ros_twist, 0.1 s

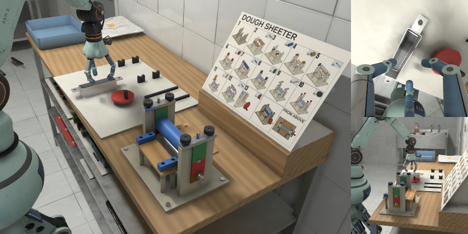R 378 251 88, 0 -2 -100, 3 -100 2, 60, tips 0 -39 146, 33 19 146, -33 19 146. Base. Camera 16 -847 660, 46 69 -56, 84 -54 2

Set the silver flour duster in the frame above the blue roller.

twist: {linear: {x: -0.003, y: 0.054, z: -0.026}, angular: {x: 0.03, y: 0.03, z: 0.00}}
gripper: {position: 0.066}
thumb: {thumb_x: 0.000, thumb_y: 0.000, thumb_z: 0.000}
index: {index_x: 0.000, index_y: 0.000, index_z: 0.000}
middle: {middle_x: 0.000, middle_y: 0.000, middle_z: 0.000}
cmd_vel: {linear: {x: 0.000, y: 0.000}, angular: {z: 0.00}}
